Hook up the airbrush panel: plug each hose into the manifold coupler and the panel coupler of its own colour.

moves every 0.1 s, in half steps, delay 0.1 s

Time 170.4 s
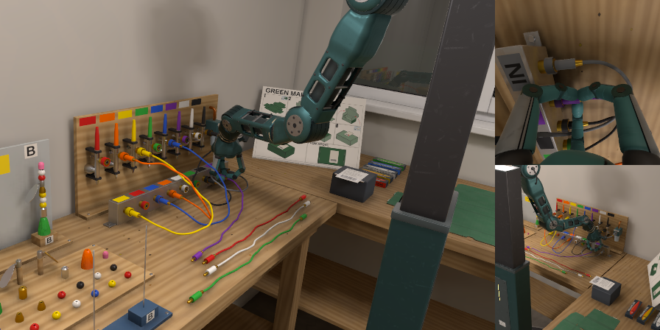C519 R497635593506599512536509407006t500493636i507504635m485509636e543567524

hold
R477494511497496500500
R487498507497494500500
R493500501
R499500499
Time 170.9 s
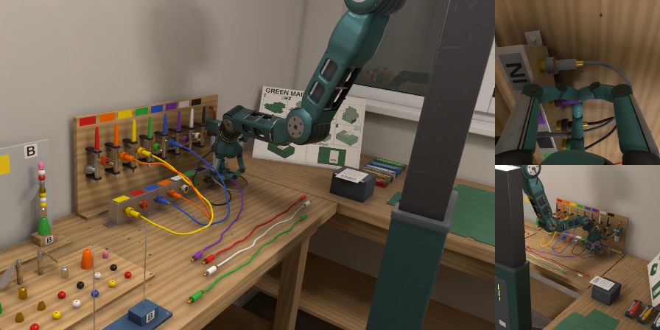C519 R497635593504599512538509408005t500493636i507504635m485509637e544567523

R501500496
R503500494
hold
hold
Rt500516484i479488477m530483474
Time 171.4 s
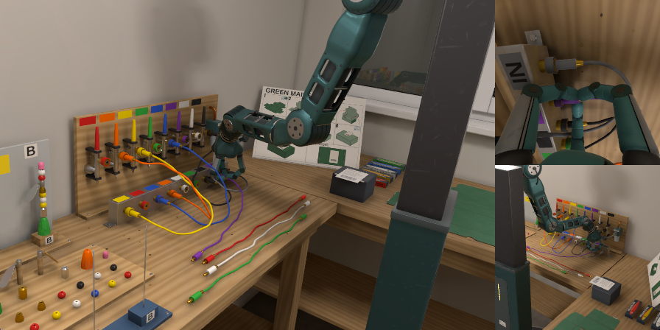C519 R497635593504599512539509408005t500493636i506504635m485509637e545568522

Rt500504492i492495489m518490487
Rt500490499i508504499m502499497
Rt500484502i514508501m495503500
R503498497t500483502i516509502m494503500
R500492500t500486502m494504501
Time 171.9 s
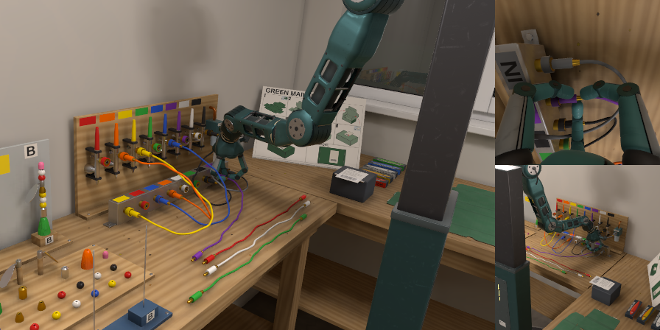C519 R498635592505599511539508408020t500482636i515508635m483510636e545568522

R503480500t500491500i504502501
R511470494
R533464482496504499500t500493500i497498498m503498498
R553464468492508497500t500506497i486492491m515491491
R574474455490510496500t500517491i477487482m524486481
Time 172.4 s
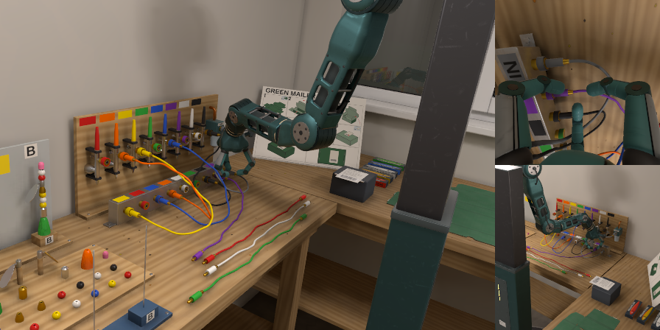C519 R502628589506599509537506407035t500469637i520511635m480512635e549569519

R588486447492510497500t500502500i503502502m497502502
R595494440492510497500t500500503i511506508
R592498434492510497500
R580500421493510499500
R561500406493510499500
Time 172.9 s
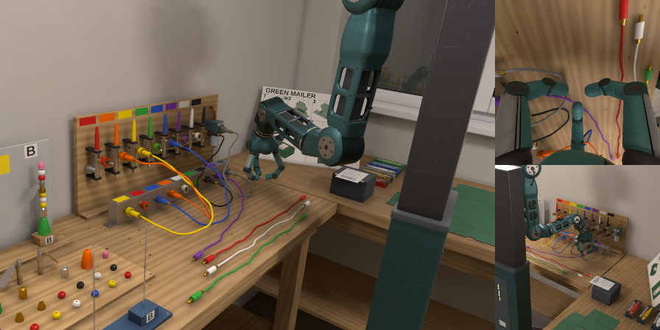C519 R526625573508600501528499404029t500476636i519511636m481511635e563573504

R529498393494508497500
R501498387496506496500
R479498388499506496500
R467500389500506494500
R455502392499496496500
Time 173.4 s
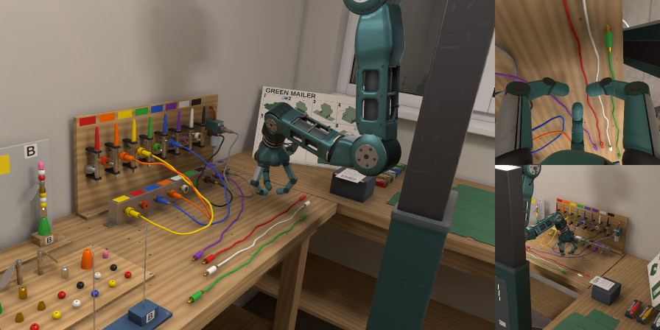C519 R529624543510599498522496402030t500477636i520512636m480512636e579571489

R448502396500484497500
R443502396500472497500
R437504396499464499500
R434504396497462500500
R436504398496462501500
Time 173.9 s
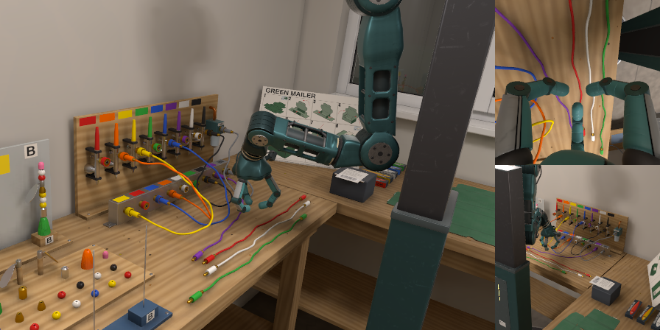C519 R516625516513599502542497409030t500477636i520512636m480512636e582571500

R436506398494460503500
R434508399496460504500
R434512405496460504500
R438516412494460506500
R447518426493460507500
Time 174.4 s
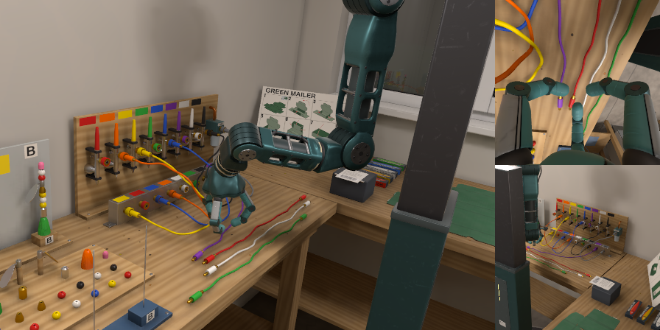C519 R499627490509599504572496430030t500477636i520512636m480512636e568573502

R457516442491460508500
R468514459493458510500
R478510472493460510500
R489508486496476507500
R496506496497492503500
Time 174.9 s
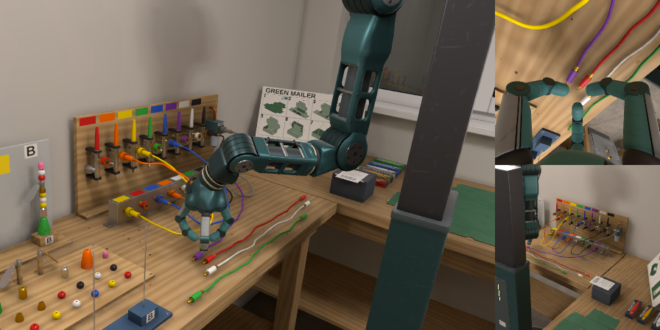C519 R489631477501600501592499461030t500477636i520512636m480512636e563573500

R500504500499498501500
hold
R500500500
hold
R500502503500502500500
R500508508500508500500
R498516516500516500500
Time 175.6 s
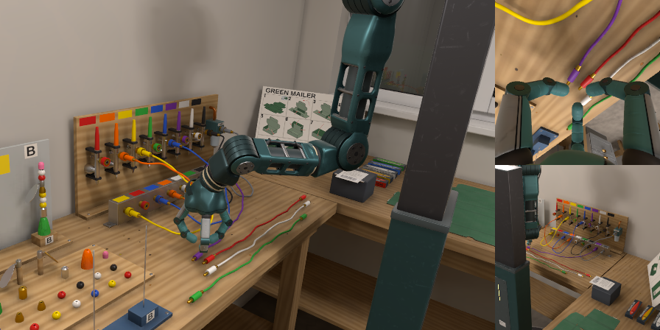C519 R489632477500600500592500462030t500477636i520512636m480512636e564573500

R497522520500520500500
R498524518500520500500
R500524511500518500500
R499524507501516501500
R500524503501510501500
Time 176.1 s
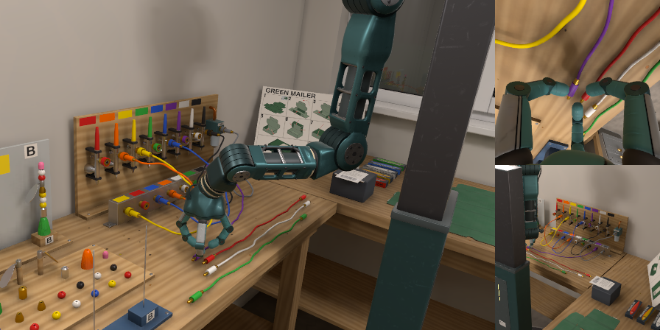C519 R489637481500600500586500449030t500477636i520512636m480512636e563573500

R500520500500504500500
R500514500
R499508501
R497504503
R493500507
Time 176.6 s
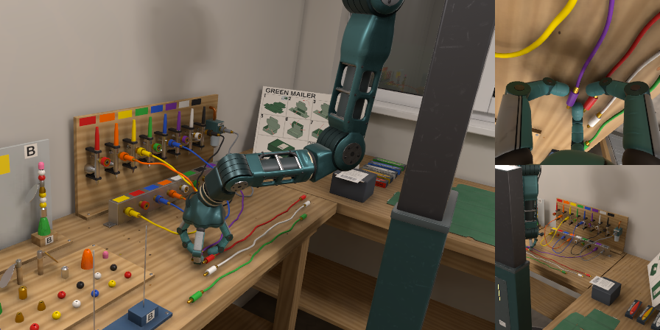C519 R489642482500600500582500443030t500477636i520512636m480512636e562573499

R489500508
R487500510
R491500506
hold
hold
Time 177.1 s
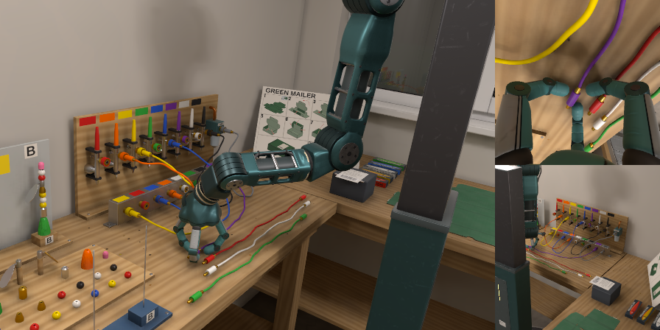C519 R486642484500600500582500443030t500477636i520512636m480512636e560573499

R503500500t500502500i499499500m501500500
R504500499t500505500i496498500m504498500
R504500499t500505500
Rt500504500i496498500m504498500
Rt500503500i496498500m504498500
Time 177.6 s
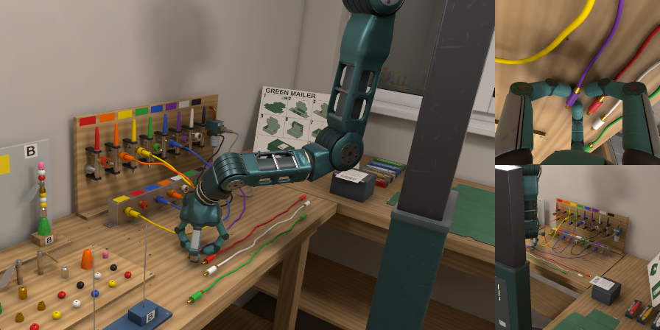C519 R487642483500600500583500444023t500481636i517510636m482510636e561573499

Rt500499500i496498500m504498500
Rt500498500i496498500m504498500
Ri496498500m504498500
Ri496498500m500500501
R500502500i496498500m499501500
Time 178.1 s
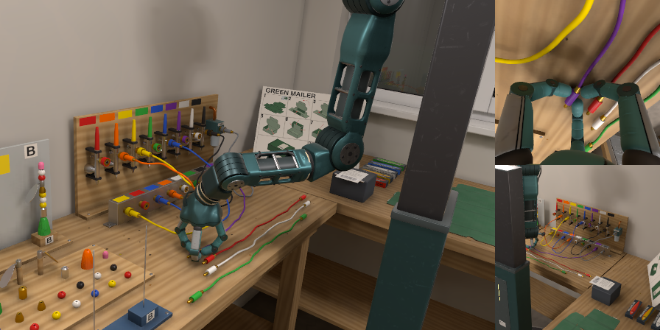C519 R487642483500600500582500443016t500480637i512507636m487508636e561573499

R500504500i496498500
R500504500t500501500i499500500m501499500
R500496500t500504498i497498497m506497497
R500484500t500508495i492496493m510494493
R500472500t500511494i488493490m512493491
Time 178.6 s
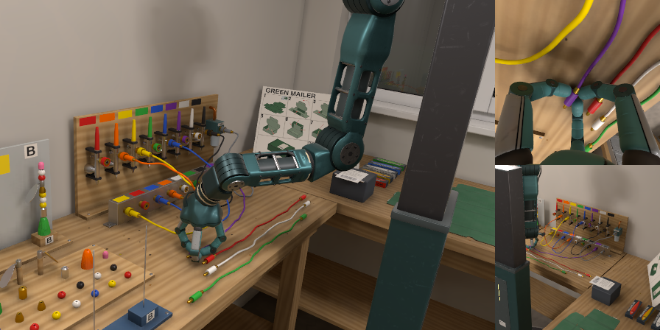C519 R487642483500600500582500443013t500481637i509505636m487507636e561573499

R500464503500502500500t500510494m509495493
R500450508500514500500t500511494i491494493m508495495
R498434516500528500500
R498418527500534500500i491494493
R498408538500536497500
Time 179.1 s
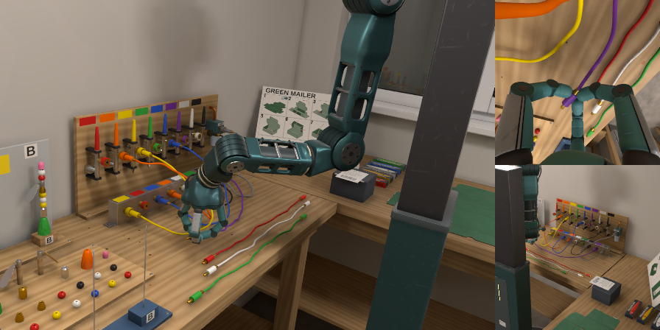C519 R487630485499600500576500435008t500482636i507504635m491505634e561573499

R497402548500534497500
R495400558501534499500
R497410574501534499500i492493492m507495494
R498426589500534497500i492493492m507495494
R495456606500536497500i492493492m507495494
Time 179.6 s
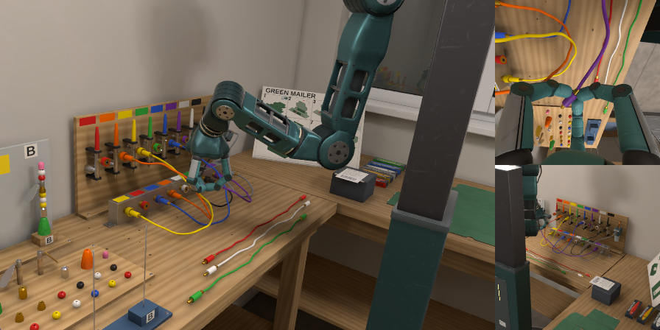C519 R486607497500600500554500416007t500482636i507504635m492505635e555572498

R495480617501536499500i492493493m507495494
R495494623501534499500t500511493i492493493m507495494
R495498623501534499500i492493493m507495494
R495498623501534499500i492493493m507495495
R494498624503534500500i492492493m507495495
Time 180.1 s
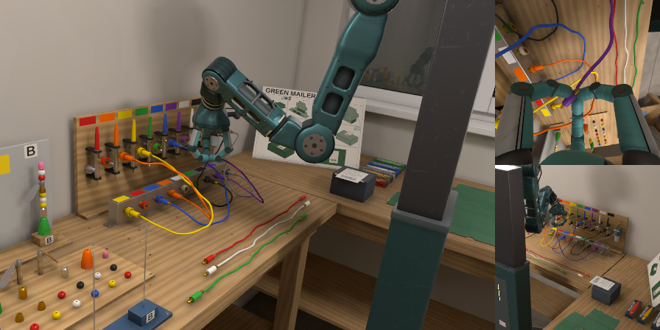C519 R485599530501600498521498402007t500482636i507504635m492505635e546571504

R494500624504534499500i492492493m506494495
R494504622504536499500i492492492m506494494
R487512609503536500500i493492492m506494494
R478518589501534499500i493492493m506494495
R467518563501534499500i493492493m506494495
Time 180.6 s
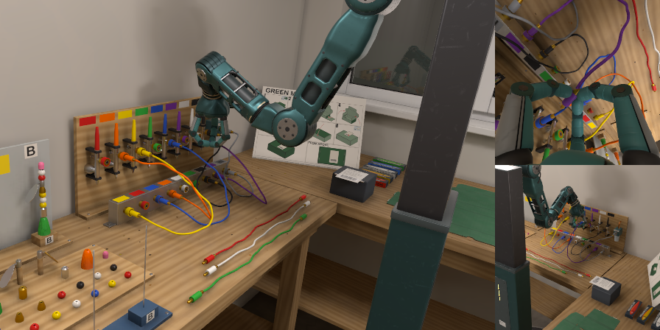C519 R483599562501600498488499401007t500482636i507504635m492505635e535566516

R462516541503534500500i493492493m506494495
R466512522503534500500i493491493m506494495
R474506514501532499500i493491493m506494495
R486504508501520499500i493491493m506494495
R496502504i493491493m506494495
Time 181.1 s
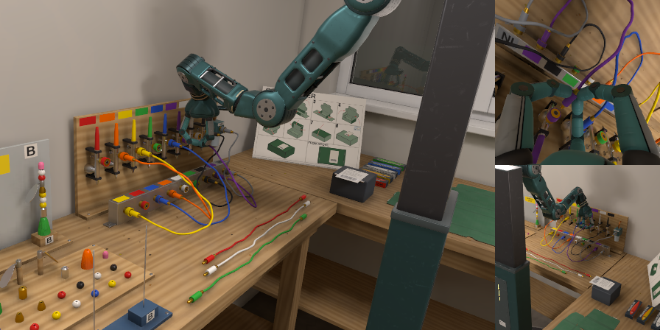C519 R475603572502600498458499409007t500482636i507504635m492505635e523558525

R499500501i493491493m505494495
R499498499501500501500i493491493m505494495
Rt500512492i493491493m505494495
R500500500i493491493m505494495
Ri494491492m505494495
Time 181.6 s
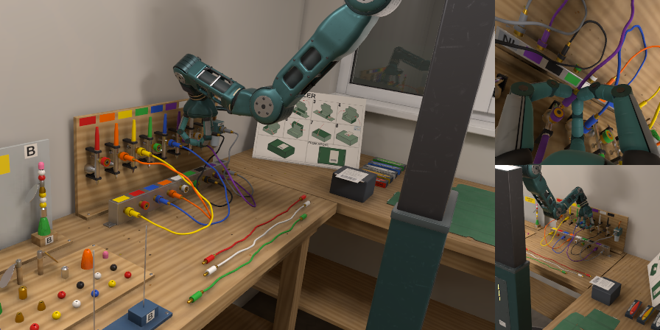C519 R474603573502600499455500411007t500482636i507504635m492505635e522557525

R497500503499498499500t500512494i489494491m510494492
R490500504497496497500
R486500508499496499500
R484500510
R484500510
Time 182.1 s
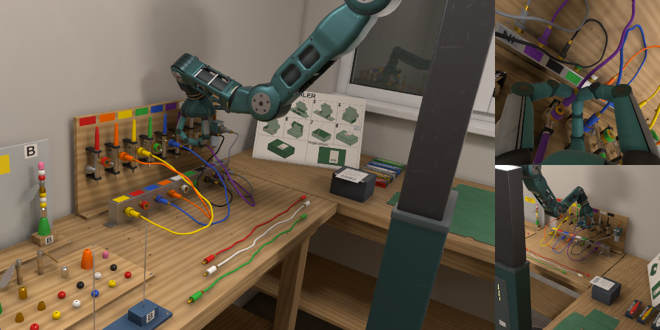C519 R473603574503600498457500410007t500482637i507504635m492505635e520555527

R484498510
R487498510
hold
hold
hold
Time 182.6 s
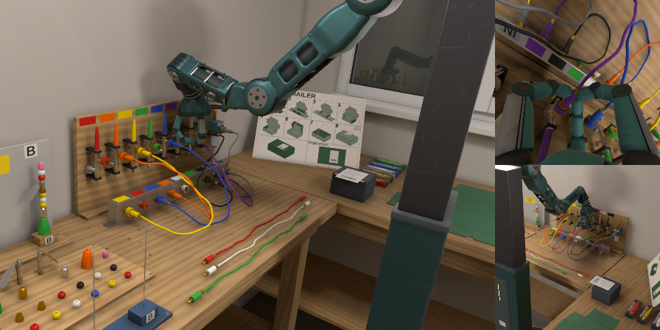C519 R470603575503600498457500410007t500482637i507504635m492505635e517553528

hold
R487498510500498500500t500517488i482490483m516491484
R480496514t500523483i476486474m522487475
R477496517i476486473m523487475
R473494521
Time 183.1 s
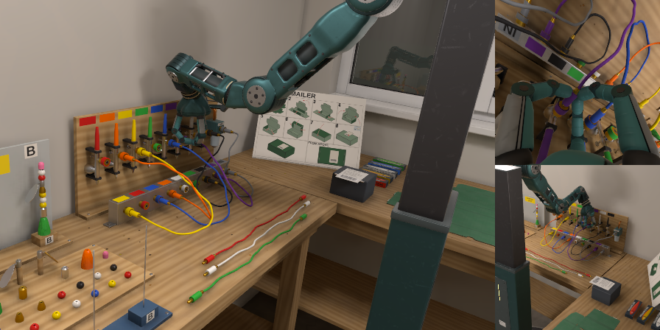C519 R470604576504600497457499409007t500482636i507504635m492504635e516552529

R467494524501498504500
R467494524
hold
hold
hold
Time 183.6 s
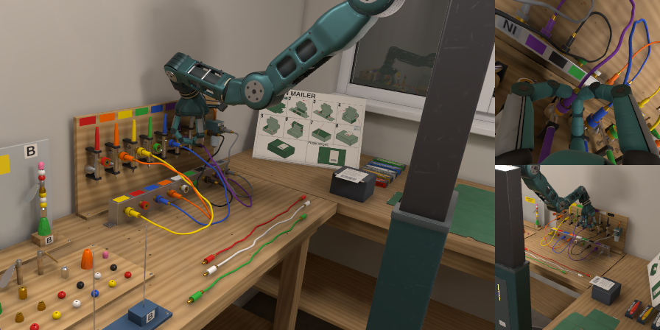C519 R469604576504600497458499409006t500482636i507504636m493504636e514550530

R480494514503500503500
R489496508
R496496504503502503500
R500496503
R503498500
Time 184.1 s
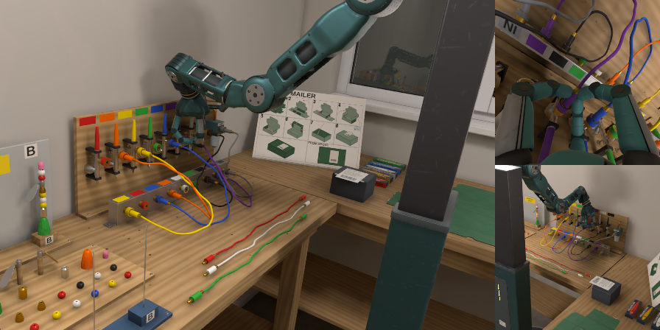C519 R469604576503600498457499410006t500482636i506504636m493504636e516552529

R504498499
hold
Rt500524482i476486472m523487473
hold
hold
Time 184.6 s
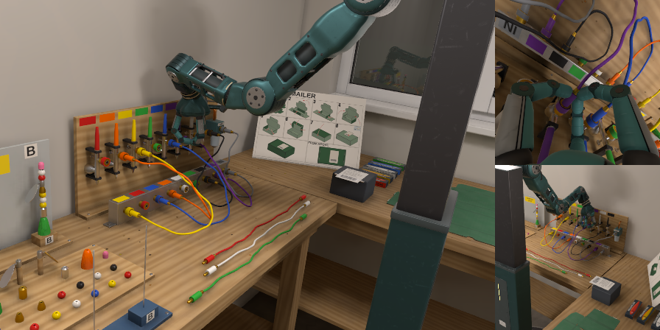C519 R469604576503600498457500410005t500482636i506503636m493504636e517553528

Rt500522485i478487476m521488477
R503498500t500512492i491495488m509495489
Rt500499498i508505498m493504498
R503496500t500494501i514508501m487508501
R503492500t500494501i516509502m486508502
R506490497t500495501
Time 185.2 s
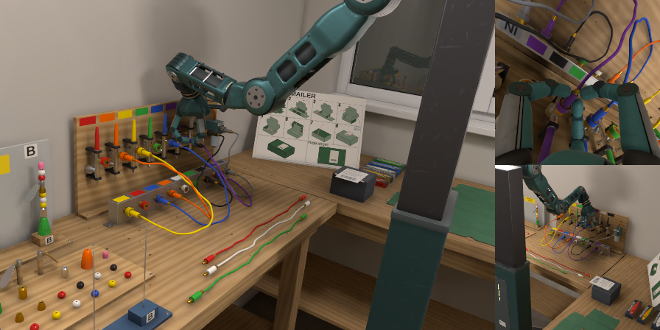C519 R469603576503600498457500410020t500479636i514508635m485509635e517552528

R514486492t500499500i504502501m496502501
R524480485
R540476475500502500500m501499500
R557476466500504500500
R578488465500506500500
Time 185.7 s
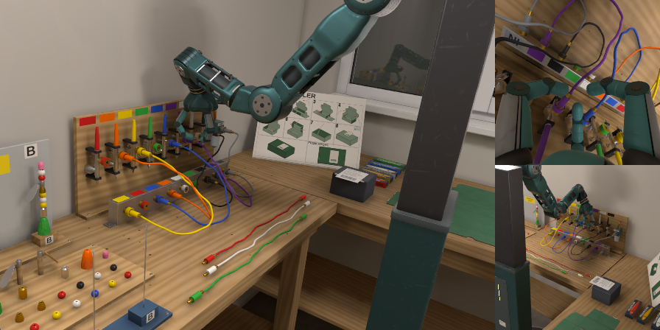C519 R476598572502600499456500410032t500476637i521512637m479512637e521556526

R598504471500508500500
R609526485500512500500
R613542501500518500500
R613552506500522500500
R612556508501524499500
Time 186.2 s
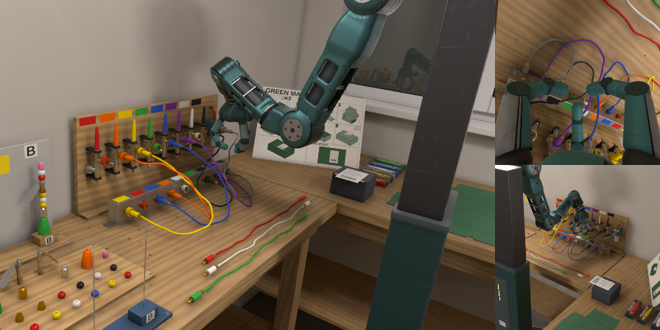C519 R504604568501600499446500416031t500476637i521512637m480512636e541568518

R612556505501524499500
R612554505501524499500
R612554505501524499500
R610554506500524500500
R603552505500524500500
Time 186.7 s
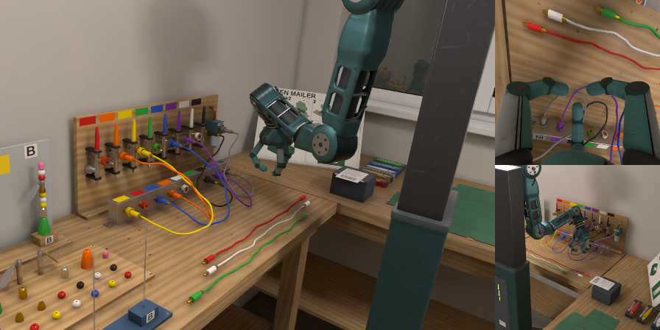C519 R534619569501600499428500430031t500476637i521512637m480512636e559572507

R595546505501524499500
R579538503503524500500
R565532503503524500500
R548524503501524499500
R534516503501522499500
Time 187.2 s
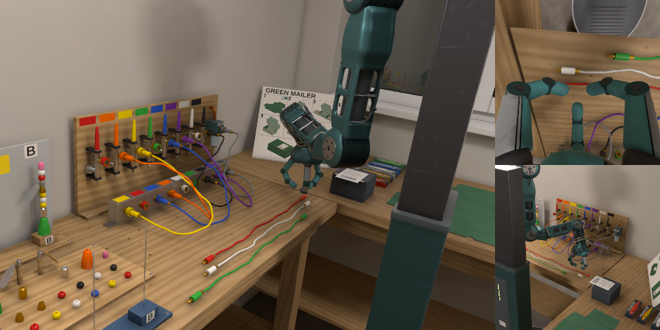C519 R555629570499600499415499447031t500476637i521512637m480512636e565573500

R517510503501514499500
R506508500
hold
hold
hold
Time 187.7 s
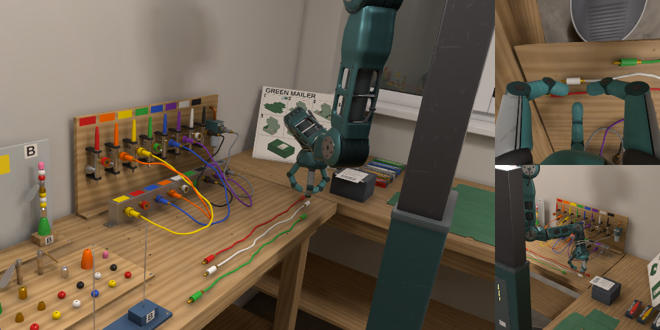C519 R560632570500600500410500456031t500476637i521512637m480512636e565573500

R504512496500496500500
R511526492500492500500
R511532492500492500500
R509532494500492500500
R503528497
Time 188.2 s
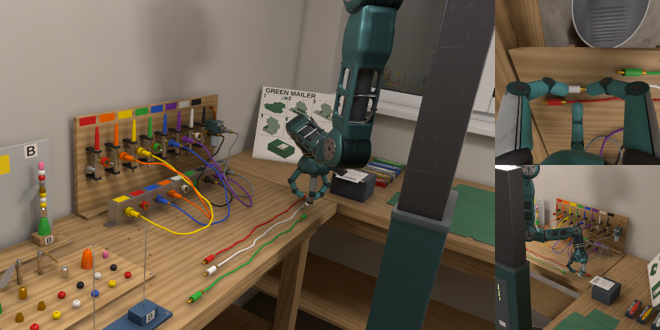C519 R561637569500600500413500451031t500476637i521512637m480512636e565573498

R501522499
R500514500
R500508500
hold
hold
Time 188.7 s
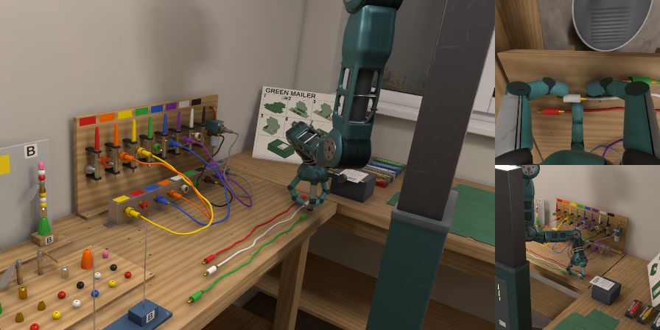C519 R562642569500600500413500450031t500476637i521512637m480512636e566573498

hold
Rt500505500i495497500m504498500
hold
Rm504498500
Rt500504500i495497500m504497500
Ri495497500m504498500
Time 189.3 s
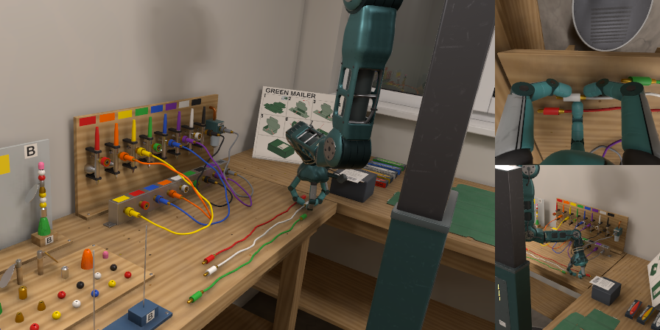C519 R562642569500600500413500450021t500481637i516509637m483510636e566573498

Rt500504500i495497500m504497500
Rt500504500i495497500m500500499
Rt500499500i495497500m499500500
Rt500502498i497498497m504498497
Rt500505495i493496493m510494494
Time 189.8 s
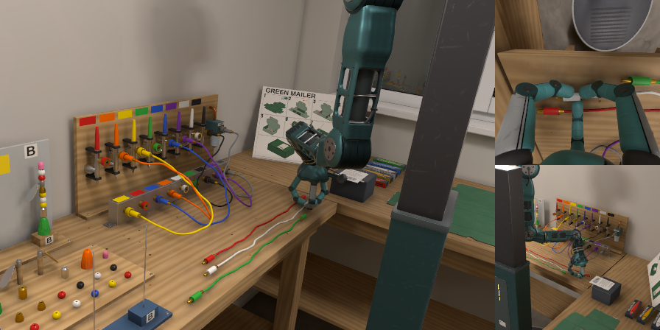C519 R562641569500600500413500450013t500484637i510506638m485509637e566573498

Rt500509494i490494490m514492491
Rt500509494i489494490m514492490
R500502500
R500504500
R499506501t500507495i490494491m516491490
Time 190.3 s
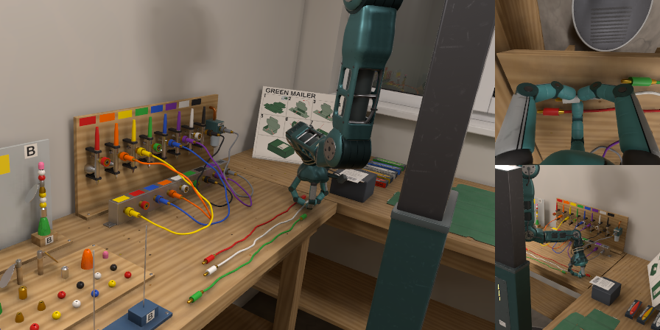C519 R562642569500600500413500450009t500488635i508505635m485509636e566573498

R499508501
R500500500
R500490500
R500478500
R500470500
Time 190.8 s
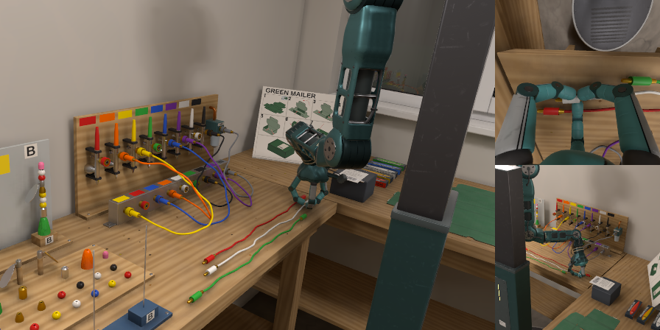C519 R562641569500600500413500450009t500488635i508504635m485509636e566573498

R501458501500490500500
R504442507500476500500
R506424514500468500500
R510410521499466499500
R513396530499466499500
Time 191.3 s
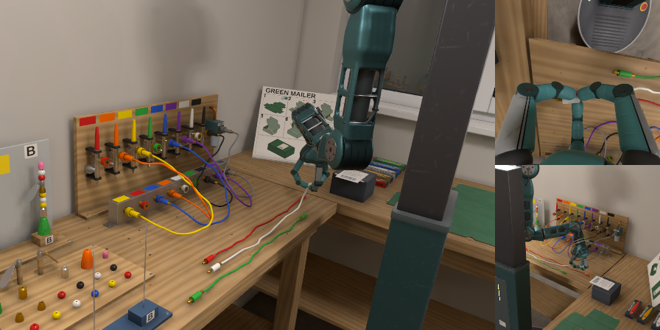C519 R562628570500600500421500438009t500488635i508504635m485509636e566573496

R514384537500464500500
R497386540500464500500
R464396538499464499500
R425426529499464499500
R390468516499464499500
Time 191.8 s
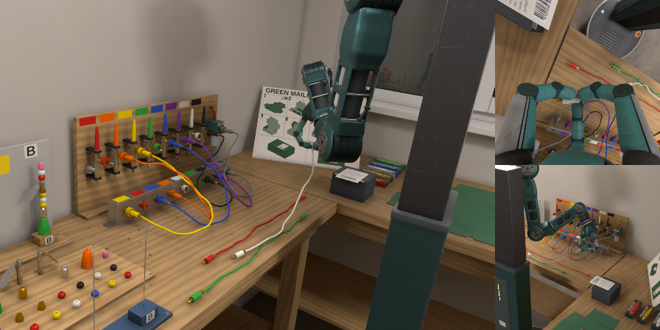C519 R559596581501600500449501414009t500488635i508504635m485509636e563572508

R371500506497466500500
R367512502499466501500
R370514502499466501500
R370516502499464501500
R371518503500464503500
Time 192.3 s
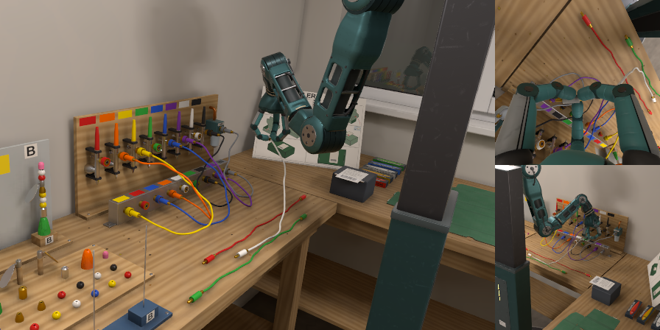C519 R525597582502600499479500402009t500488635i508504635m485509636e554570517

R370518505500466503500
R380516509500466503500
R397516512499466501500
R415516516499466501500
R433514521500464503500
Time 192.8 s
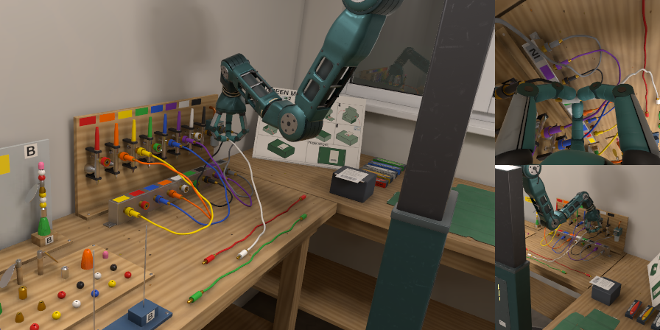C519 R496600584503600499509499400009t500488635i508504635m485509636e540566524

R456512521500464503500
R473510518500466503500
R484508513500474503500
R491504506
R497502503500496500500
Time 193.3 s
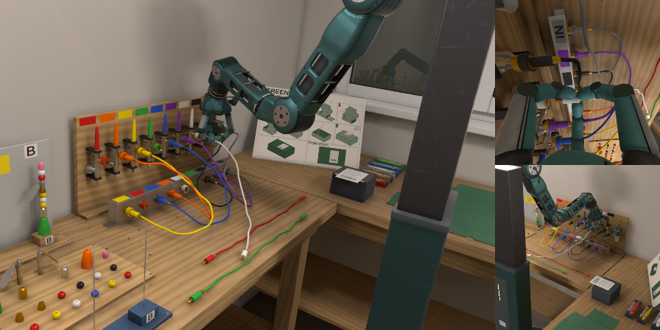C519 R484603588502600499539498408009t500488635i508504635m485509636e536563529

R499500501500500500500
R500500500
hold
hold
R494500503500498500500
R489500506501496501500
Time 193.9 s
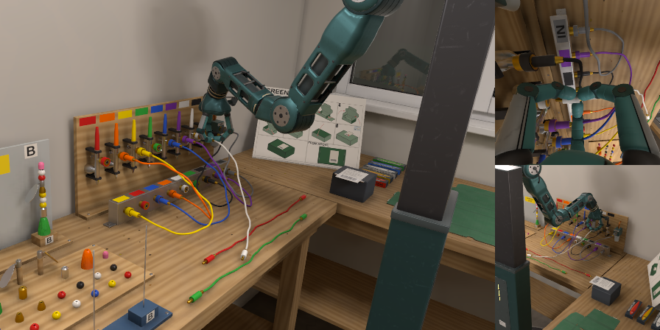C519 R484604589502600499540498408009t500488635i508504635m485509636e535562529

R486500508
R484500510
R483498511
R484498510
R487498507
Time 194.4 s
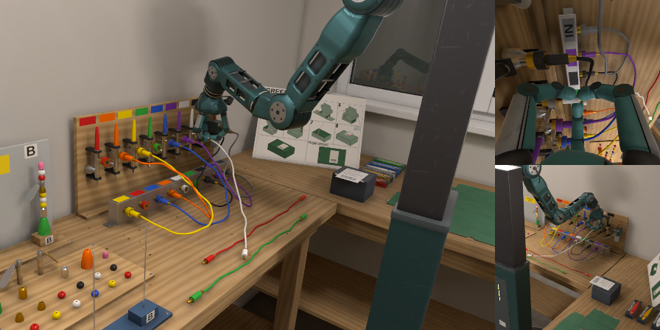C519 R481604591502600499542498409009t500488635i508505635m485509636e533561531

hold
R489498506
hold
hold
R484496507500502500500
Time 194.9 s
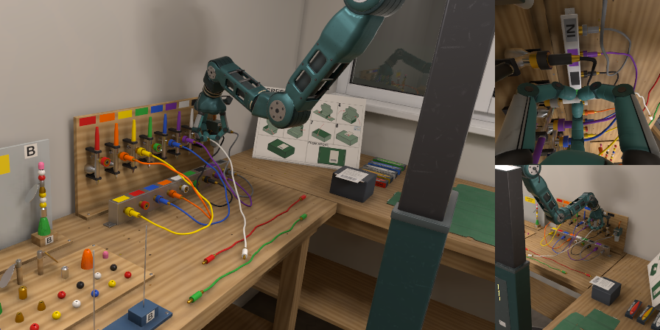C519 R480604591502600499542499409009t500489635i508504635m485509636e532560531

R479496513t500512491i483490483m522487483
R473494515501502501500t500517485i477487474m528484474
R469494517m529483474
R466494520
R463492522t500516485
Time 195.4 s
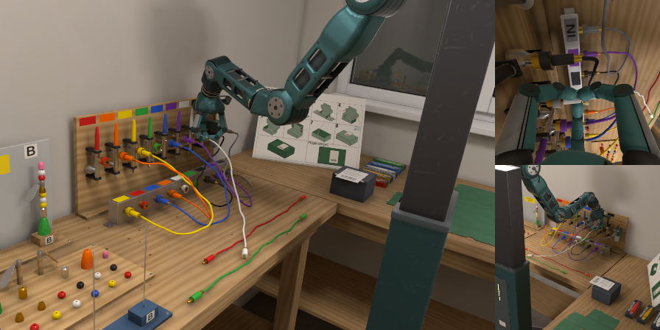C519 R479604592503600499540498409007t500490635i508504635m485509636e530559533

R467492518501502504500
hold
hold
R477496511
R489496506504498504500
